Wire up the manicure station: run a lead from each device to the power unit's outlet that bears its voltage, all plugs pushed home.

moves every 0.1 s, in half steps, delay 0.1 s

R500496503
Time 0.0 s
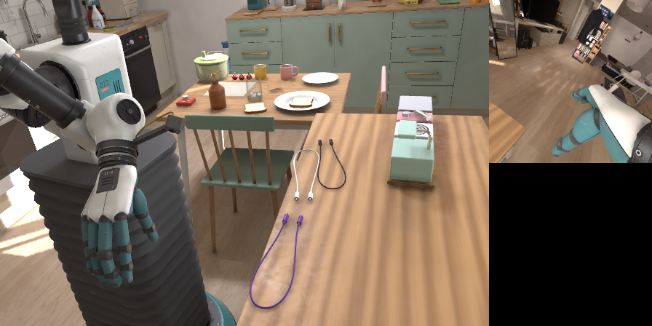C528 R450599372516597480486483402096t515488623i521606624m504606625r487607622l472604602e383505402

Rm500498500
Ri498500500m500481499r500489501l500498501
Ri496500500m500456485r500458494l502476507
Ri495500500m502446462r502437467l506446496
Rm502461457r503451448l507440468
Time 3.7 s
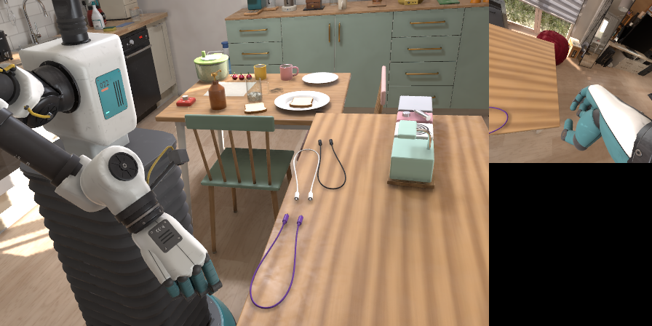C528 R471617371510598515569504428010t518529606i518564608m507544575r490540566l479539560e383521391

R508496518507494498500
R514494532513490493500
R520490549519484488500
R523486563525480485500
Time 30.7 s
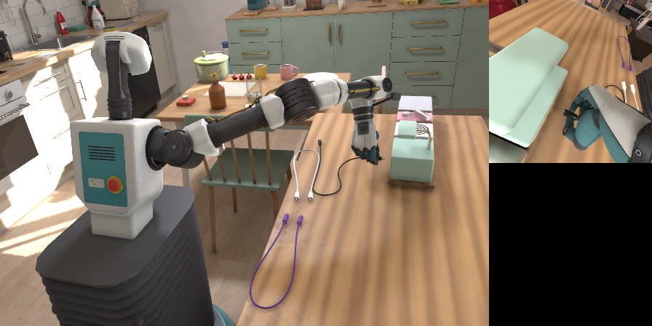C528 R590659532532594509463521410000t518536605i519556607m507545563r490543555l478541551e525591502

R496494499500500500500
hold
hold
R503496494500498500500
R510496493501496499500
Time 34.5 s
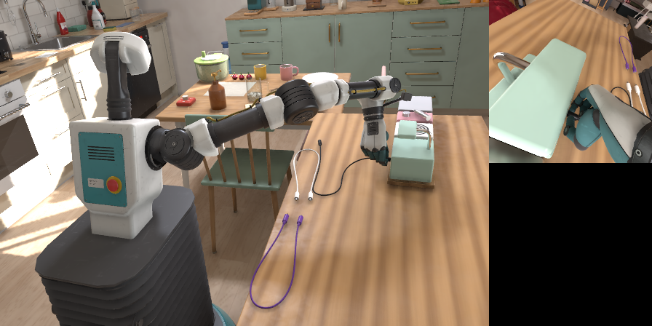C528 R597659530532594509461521411000t516536605i518557608m507545563r490543555l478541551e526594507

R504498496
hold
R506498497
R504496498
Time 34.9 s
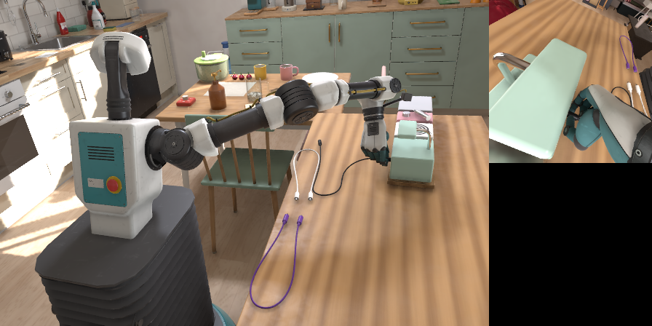C528 R597659529532594508461521411000t517536605i519557607m507545563r490543555l478541551e526594507

R504494496
R504494496
hold
hold
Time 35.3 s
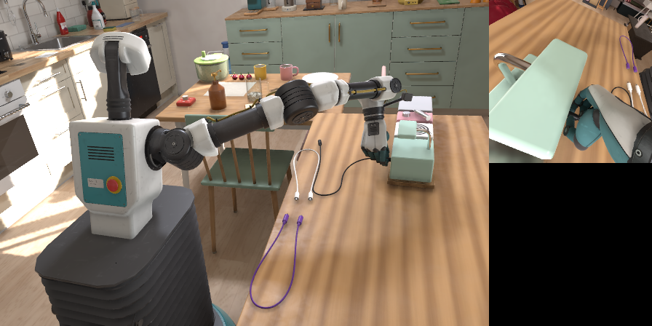C528 R597659529532594509461521411000t517536605i519557607m507545563r490543555l478541551e526594507

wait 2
R500494497
R496494499
R492494500
R490496502
R490496502
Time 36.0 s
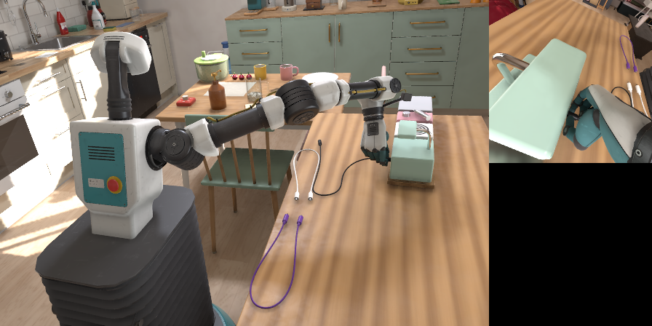C528 R597659529532594509461522411000t518536605i519556607m507545563r490543555l478541551e526594506

R492494500
hold
hold
Rt501511495i502488493
R494492500t500499500i500499500
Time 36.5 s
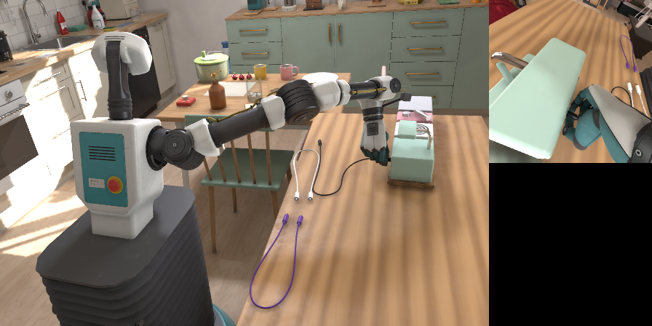C528 R596659530532594509461522411000t518536605i519557607m507545563r490543555l478541551e526593506

Rt500498500i500502500
R496490499t499496500i498503499
R494488500t499494500i499506499m500499503r500499502l500499502
R493482499t499496500i498506499m500499506r500496503l500499504
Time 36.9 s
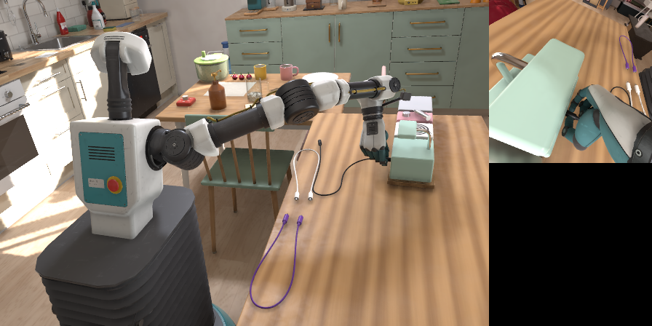C528 R596658530532594509461522410006t518532606i519560608m507545563r490543556l478541551e525593506

R493474499m500500506r500499505l500499503
R491464497i499501500m500500506r500499503l501499505
R492456500t500500501m500499505r500500506
R490454499m500499504l501499504
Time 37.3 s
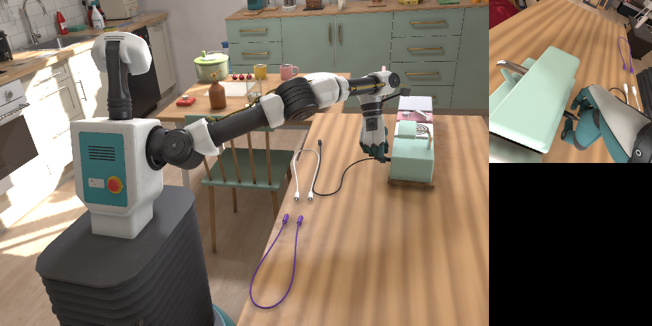C528 R596653530532594509461522410010t518529606i518565607m507544571r490541561l478540556e525591505

R493460499r500500504l500500502
R493468499l500500501
R494480497
R494490497
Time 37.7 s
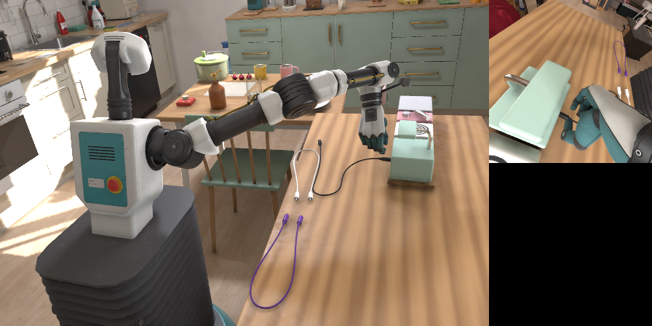C528 R595647530532594509461522410010t518529607i518565607m507543574r490540565l478539559e524588505

hold
hold
R490496513499488499500
R482496527496476499500
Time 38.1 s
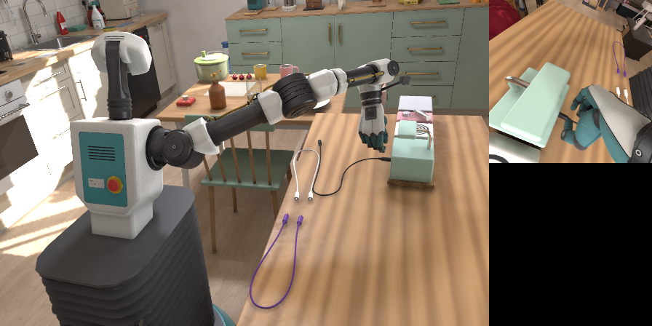C528 R595647531532594509463521410010t518529607i518565607m507543574r490540566l478539559e524588505

R473494543496462499500
R468496555496454499500
R461496562494446497500
R455498565493440496500
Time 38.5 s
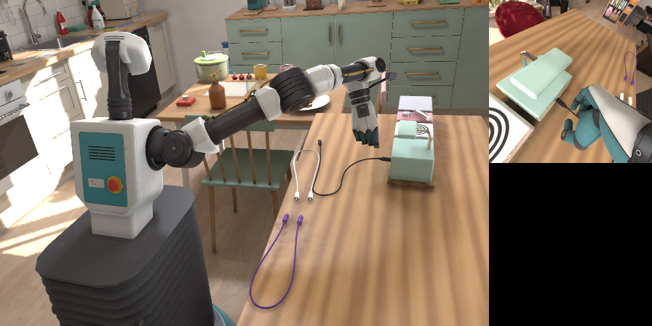C528 R589647542529594515491518402010t518529607i518565607m507543574r490540566l478539559e522583504

R451500566494438495500
R451502564496438496500
R449504562496440496500
R451506561496440493500
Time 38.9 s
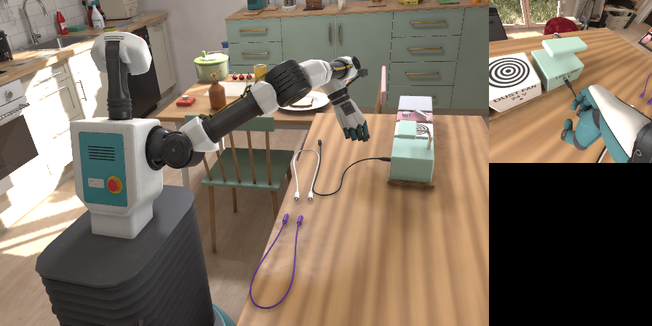C528 R580648555524594522533514407010t518529607i518565607m507543574r490540566l478539559e519578503

R449512559496440493500
R448514558497438494500
R448516552497438494500
R448518552498438493500
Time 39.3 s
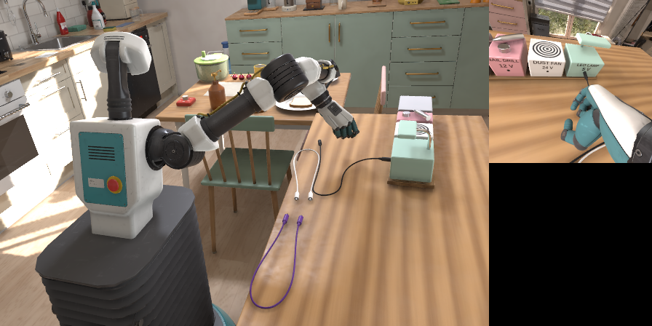C528 R570651567518594528569509428010t518529607i518565607m507543574r490540566l478539559e518575502

R448520550498440493500
R450520547498442493500
R454520540498448493500
R460518534498454493500
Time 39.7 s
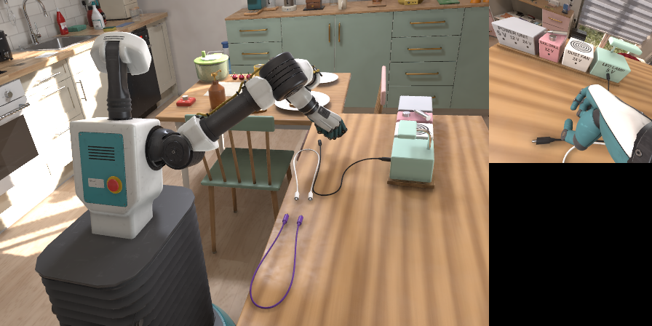C528 R560656577510594532592504461010t518529607i518565607m507543574r490540566l478539559e517574502

R467514526500462494500
R472510521498470496500
R478506515500478497500
R483504509500484497500
